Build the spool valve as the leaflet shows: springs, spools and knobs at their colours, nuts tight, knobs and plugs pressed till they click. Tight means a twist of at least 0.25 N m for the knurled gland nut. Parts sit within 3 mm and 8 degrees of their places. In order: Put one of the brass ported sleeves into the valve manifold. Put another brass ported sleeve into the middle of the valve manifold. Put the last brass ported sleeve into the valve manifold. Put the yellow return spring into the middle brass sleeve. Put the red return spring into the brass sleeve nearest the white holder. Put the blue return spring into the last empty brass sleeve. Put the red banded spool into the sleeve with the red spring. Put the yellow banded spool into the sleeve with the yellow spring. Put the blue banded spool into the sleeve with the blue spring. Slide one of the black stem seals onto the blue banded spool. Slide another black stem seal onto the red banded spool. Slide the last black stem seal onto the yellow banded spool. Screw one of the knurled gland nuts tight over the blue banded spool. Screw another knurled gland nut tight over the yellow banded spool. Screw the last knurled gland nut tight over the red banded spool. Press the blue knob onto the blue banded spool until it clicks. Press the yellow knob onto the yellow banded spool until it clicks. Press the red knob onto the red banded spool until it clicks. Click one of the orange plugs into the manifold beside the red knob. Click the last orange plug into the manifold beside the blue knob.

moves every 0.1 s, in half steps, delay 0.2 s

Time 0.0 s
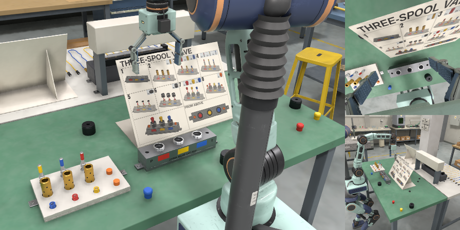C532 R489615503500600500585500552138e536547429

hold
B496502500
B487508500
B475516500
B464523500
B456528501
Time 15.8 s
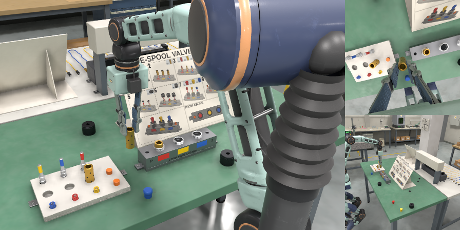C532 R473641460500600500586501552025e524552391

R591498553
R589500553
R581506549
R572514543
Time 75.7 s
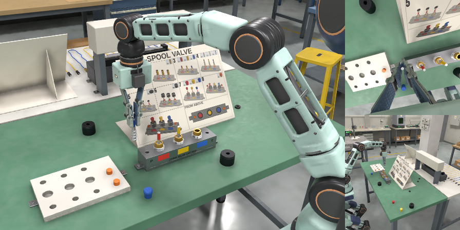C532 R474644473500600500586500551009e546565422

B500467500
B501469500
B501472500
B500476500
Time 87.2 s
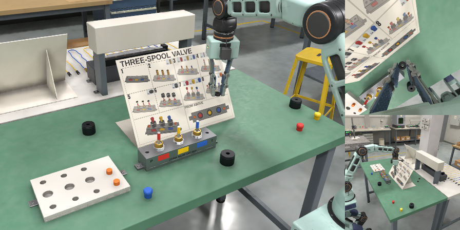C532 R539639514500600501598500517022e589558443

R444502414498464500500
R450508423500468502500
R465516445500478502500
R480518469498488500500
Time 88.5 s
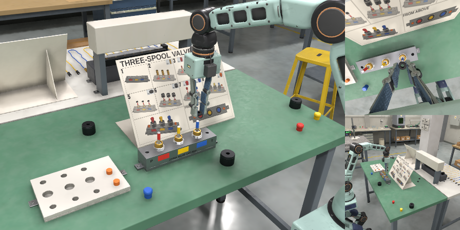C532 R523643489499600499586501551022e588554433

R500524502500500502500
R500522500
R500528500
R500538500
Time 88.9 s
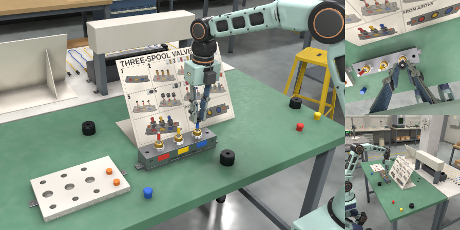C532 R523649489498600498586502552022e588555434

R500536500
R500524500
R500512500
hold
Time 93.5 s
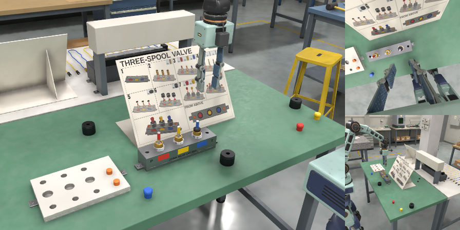C532 R529619484498600499586503551042e588508432

hold
B501500500
B508501500
B521502500
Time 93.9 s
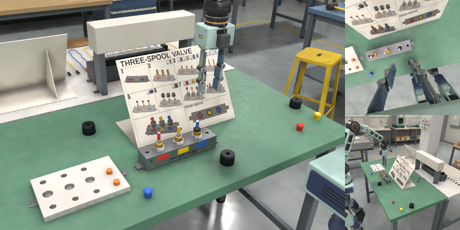C532 R529619484498600499586503551042e588508432

B537504500
B549505500
B556506501
B556505501
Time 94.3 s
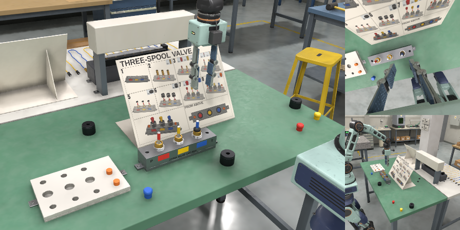C532 R522618492498600499586503551042e583508439

B554505500
B546505500
B535504500
B520502500
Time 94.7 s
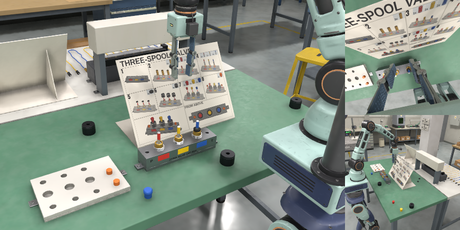C532 R508619512498600498586503551042e569508458

hold
R503498497
hold
hold
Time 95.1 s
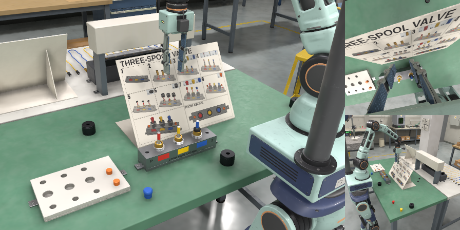C532 R503619518498600498586502551042e562508467

hold
hold
R498486518502504500500
R495472540504508501500
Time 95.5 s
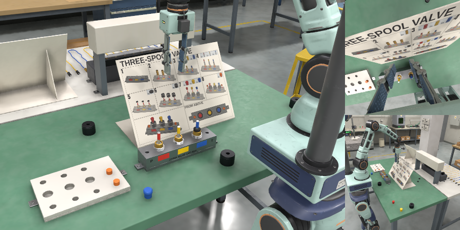C532 R503619517498600498586503551042e563508466

R494456564503512503500
R492446582505516503500
R491446594508518502500
R490456598508520502500
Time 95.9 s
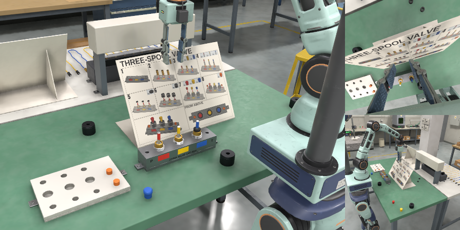C532 R502610530496600502590502544042e562509470

R489478604508520502500
R488500606510520502500
R489530596510518502500
R491554584508518502500
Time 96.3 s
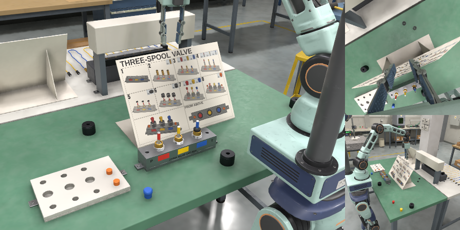C532 R499604553496600508595501530042e556517479

R490576574508514502500
R491582566508512502500
R494570552506510501500
R496552536504508501500
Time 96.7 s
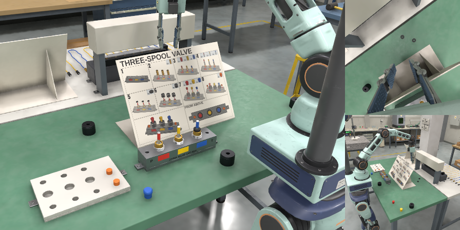C532 R497617567497599512598500520042e551525488

R496528518
hold
hold
hold
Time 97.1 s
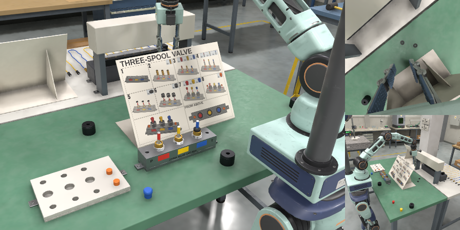C532 R497626574497599514599500515042e547533494

hold
hold
R500514510502502500500
R501532525502504500500
R499554539502508500500
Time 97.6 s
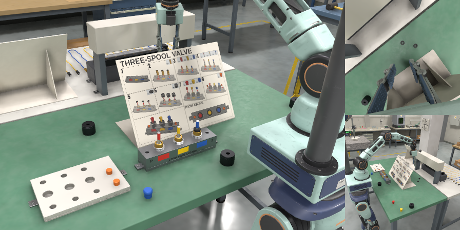C532 R497626574497599515599501516042e547533494

R499568549504510501500
R499580549504508501500
R498584545504508501500
R497588540506508501500
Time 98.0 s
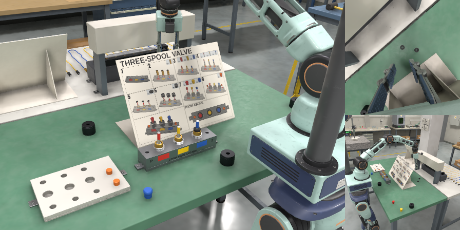C532 R497638583498599517600500510042e543546501

R497590538506506501500
R499590533504506499500
R500580529504506501500
R500562518
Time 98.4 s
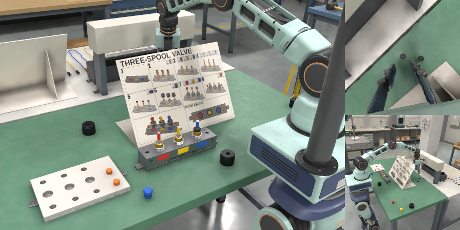C532 R496655590499598519600500505042e541558506

R500542510502502500500
R499520506
hold
hold
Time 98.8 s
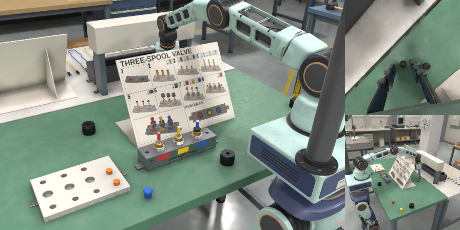C532 R496669595500598520600500502042e540571510

hold
hold
hold
R500512500
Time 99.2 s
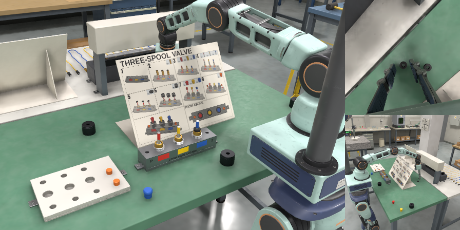C532 R496670595500598521600500502042e540571510

R500522500
R500524500
R500518500
R500512500
R500508500
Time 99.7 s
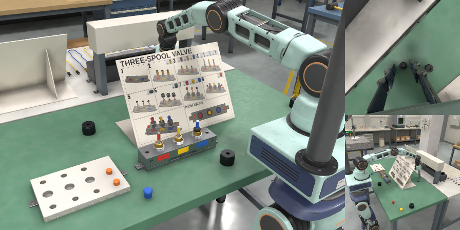C532 R496674595500598521600500502042e540574511

hold
hold
R500500500500500500477
hold
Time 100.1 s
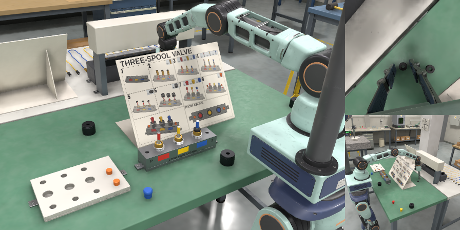C532 R496675595500598521600500502042e540575511

R500502500
hold
hold
hold
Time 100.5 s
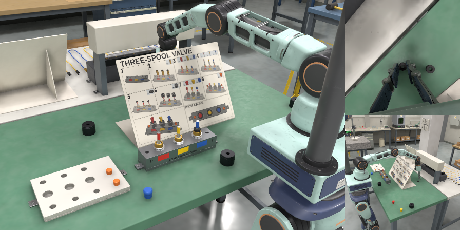C532 R496676595500598521600500502023e540575511

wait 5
R502480498
R501456496
R500426490500498500500
R501408480
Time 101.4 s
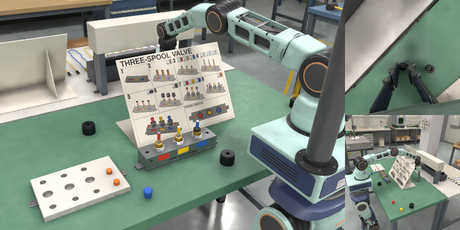C532 R497673595500598521600500501022e540571510

R498396471500496500500
R498394463
R500398457498494500500
R499400451498494500500
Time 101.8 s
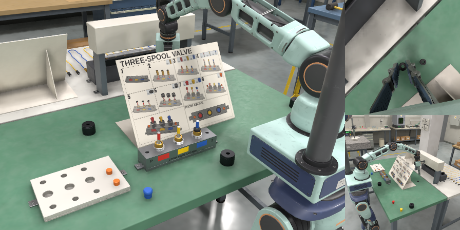C532 R496655591499598522600501503022e541557506

R497404440498494498500
R497408432498492498500
R498414428498490500500
R498414426498492500500
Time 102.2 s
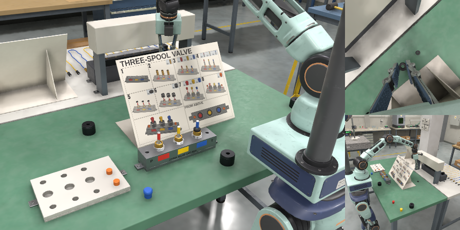C532 R496634580498598521600501508022e544538495

R498414426498492498500
R496418425498490498500
R496430417498490500500
R496448411498490500500
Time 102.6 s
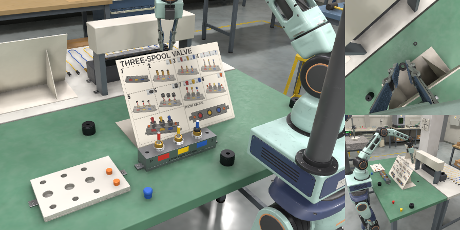C532 R496615565496598521599501514022e550522482

R496474399498488498500
R496500392498488498500
R495522394498488500500
R494536398498488500500
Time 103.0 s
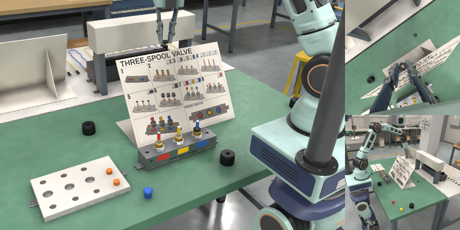C532 R495603545495598521597500523022e557511469

R494546398498488500500
R494550398500488500500
R496554399500488500500
R496552401498488500500
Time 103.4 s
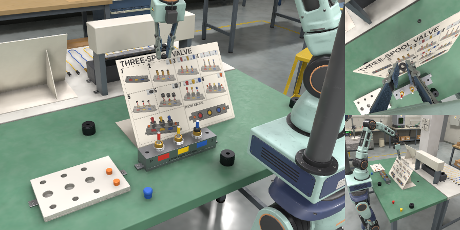C532 R494610522493598520595501531022e562506459

R496554401498488500500
R496552401498488500500
R497552397498488500500
R496552401498488500500
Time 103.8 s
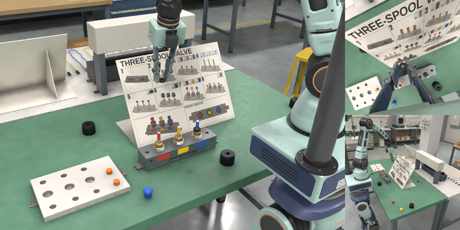C532 R493622501491598520592500540022e564504452

R496554407500488500500
R497554415500488500500
R497548440498492500500
R499538467498496500500
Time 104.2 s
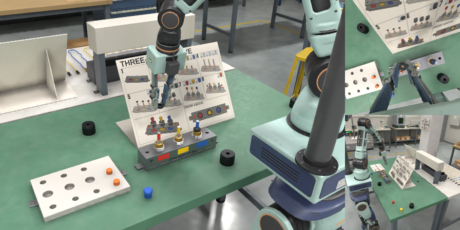C532 R492633479489598519588500548022e561504447

R499520485
hold
R500500500
hold
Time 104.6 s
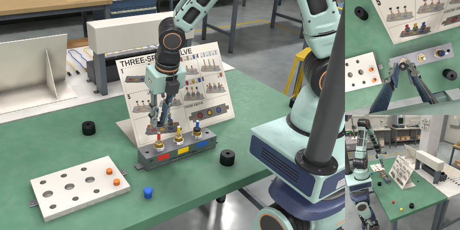C532 R492641470489598518586500551022e556506445

R500502502
R500512502
R499526504
R501532506
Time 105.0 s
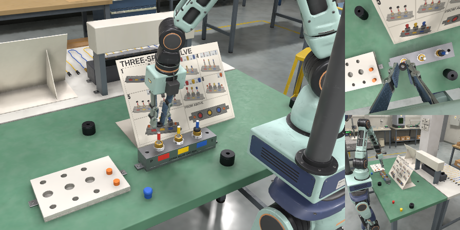C532 R492642470489598518586500551022e556506445

R501528504
R500522502
R500522500
R500530500
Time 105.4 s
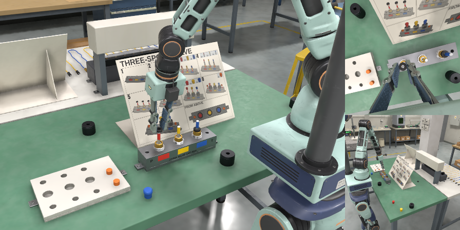C532 R492648471489598518586500551022e552509446

R500542500
R500538502
R500526502
R500512500
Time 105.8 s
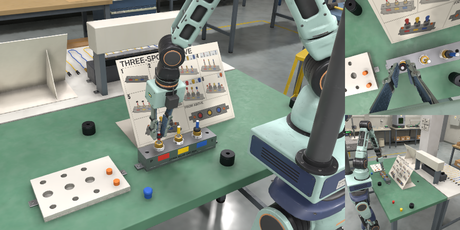C532 R492654471489598518586500551022e547512446

hold
hold
R500500500500500498511
hold
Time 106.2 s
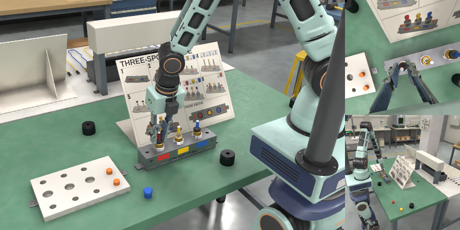C532 R492657471489598518586500551023e544514446

hold
hold
hold
hold
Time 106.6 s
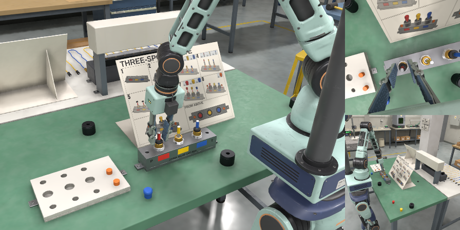C532 R492657471490598518586499551034e544514445

R499482504
R502462511500502500500
R507444530498508500500
R511436552498514500500
R514432575496518499500
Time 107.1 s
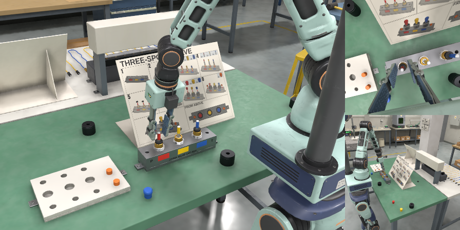C532 R492652473490598518586500550034e547512446

R517436586497522497508
R518438592497524497500
R519440590497524497500
R519438590494522499500
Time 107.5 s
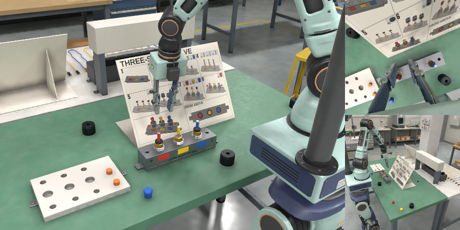C532 R495637489493598517593500537036e557507452

R518438592496522499500
R518438592496524499500
R519440590496524499500
R519440590496524499500
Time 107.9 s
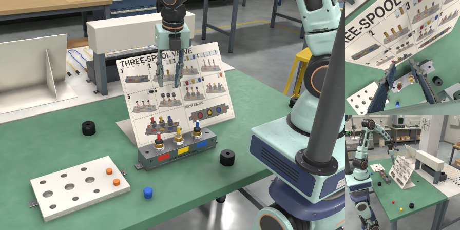C532 R499624509497599514598500521042e562506457

R518440592496524499500
R518444592496522499500
R518450592496522499500
R519464599496524499500
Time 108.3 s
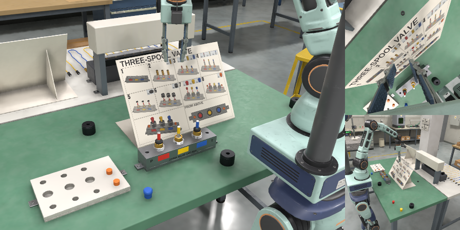C532 R503610529499599510600500502042e562507463

R519480605496526501500
R521494607496528501500
R521502605496528501500
R519520597498524502500
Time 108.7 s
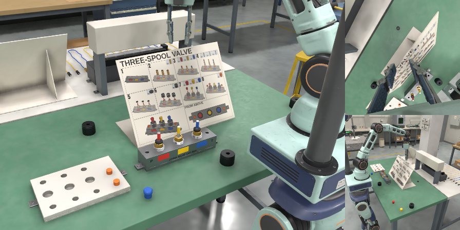C532 R507603551501600506599500484042e558513475

R516542584498522502500
R512570566498516502500
R507590549500512502500
R506602538502510502500
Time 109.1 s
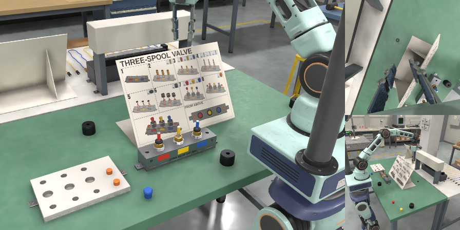C532 R512612572502600502594499465042e552529494

R505604532502508502500
R505610532500508502500
R503606531500508502500
R505606532500508500500
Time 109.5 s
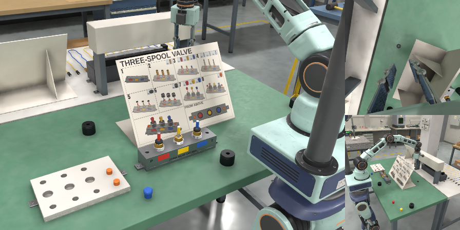C532 R513632579501600501591500460042e551537501

R506606530500508500500
R504604530502506502500
R504598528502506502500
R504578519
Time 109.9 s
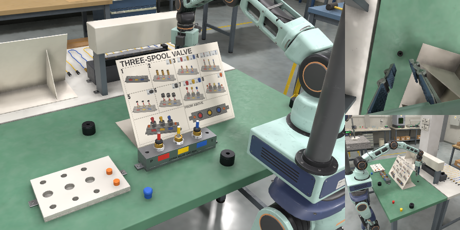C532 R514655585501600500589499454042e548553509

R502554511
R501526504502502500500
hold
hold
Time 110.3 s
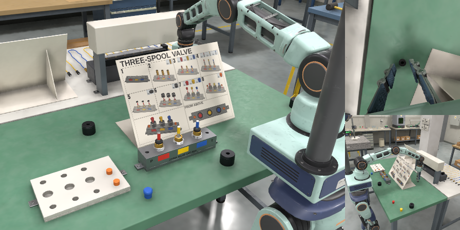C532 R515670589500600500588500452042e548566515

hold
hold
R498510500
R498520500
R498524500
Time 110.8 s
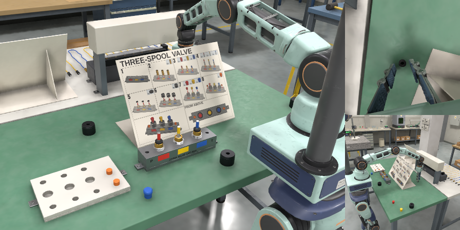C532 R515671589500600500587500451042e548567515

R498518500
R500512500
R500508500
hold
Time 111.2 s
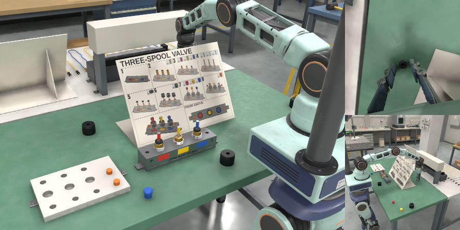C532 R514675589500600500587500451042e548570515

hold
R500500500500500500478
hold
hold
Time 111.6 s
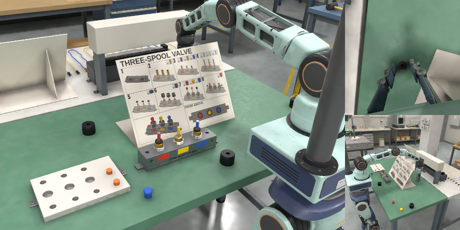C532 R514676589500600500587500451042e548570515

hold
hold
hold
R500500500500500500497
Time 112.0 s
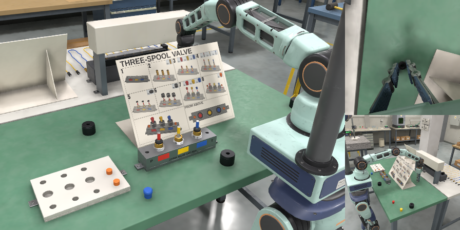C532 R514676589500600500587500451022e548570515

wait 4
R500480498
R501458496
R500430492500498500500
R500412484500494500500
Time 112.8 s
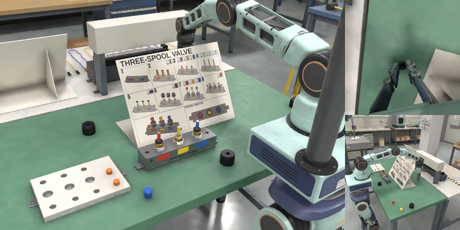C532 R514673589500600500587500451022e548569515

R499400475500492500500
R499396469498492500500
R497398467498492500500
R497398469498492500500
